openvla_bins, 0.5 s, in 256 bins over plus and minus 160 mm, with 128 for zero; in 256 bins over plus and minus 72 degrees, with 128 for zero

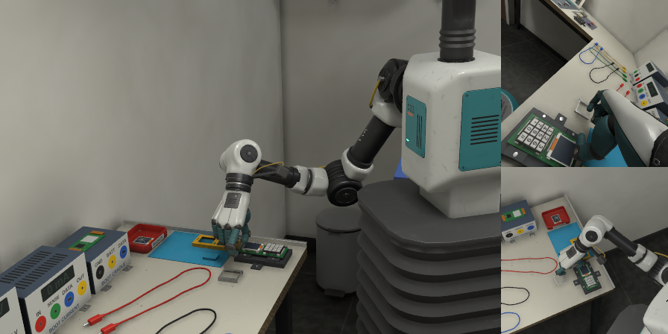R -24 194 1347, 7 94 35, -33 35 -88, 29, tips 16 17 107, 16 78 107, 7 44 74, -10 41 65, -21 39 59. Base. Camera 1545, -5 -94 -34

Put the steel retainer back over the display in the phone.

107 140 100 128 125 129 78 128 128 128 128 128 128 128 128 129 128 128 128 128 128 128 128 128 128
